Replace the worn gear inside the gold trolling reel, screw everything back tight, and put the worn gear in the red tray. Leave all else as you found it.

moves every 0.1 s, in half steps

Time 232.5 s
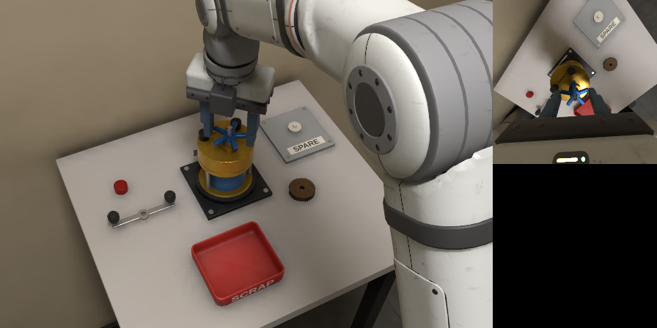C550 R497658394500600500596500472054e530561317

R500500500500618500500
R500500500500620500500
R500500500500620500500
R500500500500618500500
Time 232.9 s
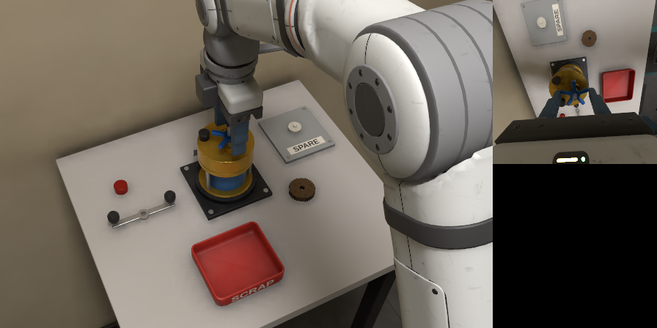C550 R497658394500600500529500404054e530561317

R500500500500618500500
R500500500500618500500
R500500500500618500500
R500500500500610500500
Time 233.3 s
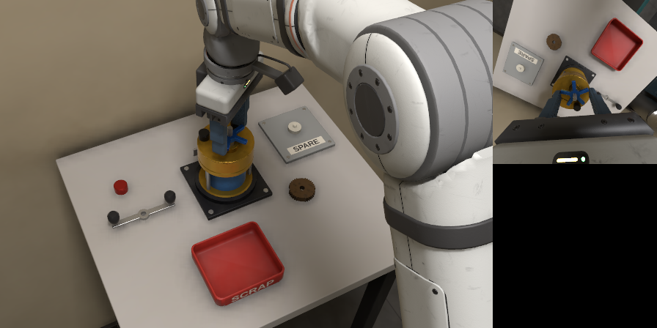C550 R497658394500600500445500416054e530561317

R500500500500570500500
hold
R500500500500504500500
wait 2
R500500500500500500512
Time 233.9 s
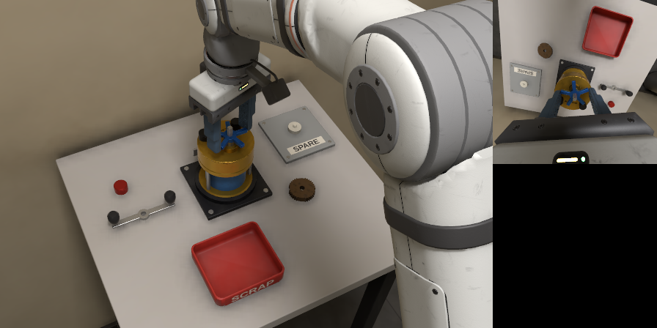C550 R497658394500600500429500429054e530561317

hold
hold
hold
R500500500500492500500
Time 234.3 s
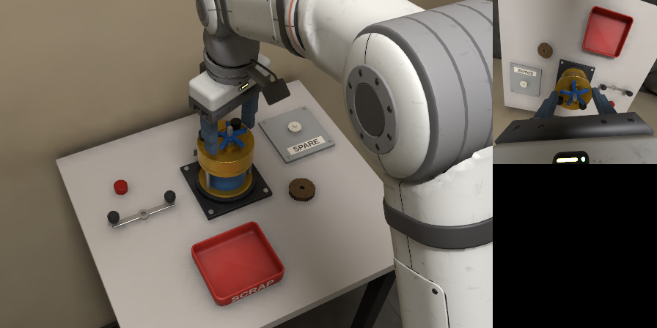C550 R497658394500600500429500429066e530561317

R500500500500452500500
R500498500500408500500
R500498500500386500500
R500498500500382500500
